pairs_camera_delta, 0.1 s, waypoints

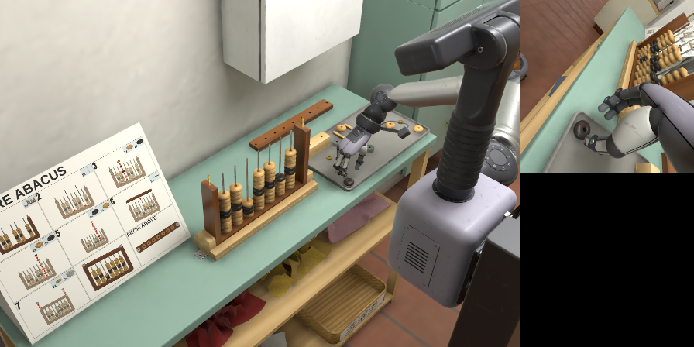R 231 -10 1565, 1 75 66, -83 38 -42, 33, tips 12 17 105, 20 62 105, 5 62 105, -9 34 55. Base. Camera 1086, 0 -75 -66

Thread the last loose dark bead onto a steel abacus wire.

position x=+0 y=+7 z=+7 rotation rx=+0.3 ry=+0.0 rz=+0.5 grip=-1 thumb thumb_x=+0 thumb_y=+0 thumb_z=+0 index index_x=+0 index_y=+0 index_z=+0 middle middle_x=+0 middle_y=-1 middle_z=+0 ring ring_x=+0 ring_y=+0 ring_z=-2 | base forward=+0 left=+0 turn_left=+0.0
